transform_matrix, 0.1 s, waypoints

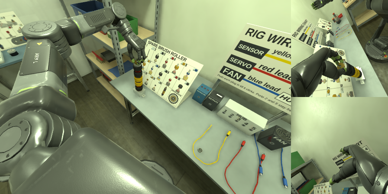R 411 -297 438, 46 89 0, 82 -42 39, 96, tips 15 -12 123, 21 106 124, 4 106 125, -13 107 122, -28 104 102. L 483 356 266, 0 -4 -100, 5 100 -4, 18, tips 23 -29 124, 25 -61 125, 5 -63 124, -10 -43 56, -22 -42 51. Base. Head 31 52. Camera 56 40 621, 53 32 -79, 52 -85 0
right matrix: -0.348 0.818 0.458 0.411 0.182 -0.421 0.889 -0.297 0.920 0.392 -0.002 0.438; gripper: 0.096; thumb: 0.015 -0.012 0.123; index: 0.021 0.106 0.124; middle: 0.004 0.106 0.125; ring: -0.013 0.107 0.122; little: -0.028 0.104 0.102
left matrix: -0.999 0.047 -0.004 0.483 0.047 0.998 -0.043 0.356 0.002 -0.043 -0.999 0.266; gripper: 0.018; thumb: 0.023 -0.029 0.124; index: 0.025 -0.061 0.125; middle: 0.005 -0.063 0.124; ring: -0.010 -0.043 0.056; little: -0.022 -0.042 0.051
base: 0.000 0.000 0.000
head: 0.549 0.902

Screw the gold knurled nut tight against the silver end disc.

right matrix: -0.350 0.817 0.458 0.411 0.181 -0.421 0.889 -0.297 0.919 0.394 -0.001 0.438
left matrix: -0.959 0.284 -0.012 0.483 0.284 0.958 -0.044 0.356 0.000 -0.045 -0.999 0.264; gripper: 0.004; thumb: 0.015 -0.072 0.101; index: 0.020 -0.041 0.116; middle: 0.005 -0.045 0.116
base: 0.000 0.000 -0.001
head: 0.552 0.901
